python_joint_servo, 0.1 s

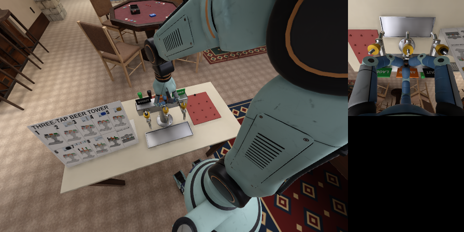R joints -6 -1 118 -2 55 -41, 359 39 300, 0 -1 -100, 66 75 0, 13, tips 0 -15 131, 13 7 132, -12 7 132. Torso joints 267. Base. Camera 32 177 741, 46 -26 -85, -49 -87 0
arm.servo_j([-0.113, -0.021, 2.059, -0.029, 0.957, -0.722])
arm.gripper.move(0.013)
arm.move_thumb(0.000, -0.015, 0.131)
arm.move_index(0.013, 0.007, 0.132)
arm.move_middle(-0.012, 0.007, 0.132)
torso.move(0.267)
base.move(0.000, 0.000, 0.000)

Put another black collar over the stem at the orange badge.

arm.servo_j([-0.126, -0.006, 2.092, -0.023, 0.913, -0.712])
arm.gripper.move(0.000)
arm.move_thumb(0.000, -0.012, 0.130)
arm.move_index(0.008, 0.005, 0.129)
arm.move_middle(-0.007, 0.005, 0.129)
